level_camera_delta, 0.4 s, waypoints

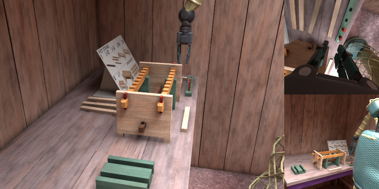R 224 420 1439, -3 99 -14, 98 0 -22, 30. Base. Camera 621, 0 40 92, 100 0 0

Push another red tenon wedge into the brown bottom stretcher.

R557607563482500504500 B500500500
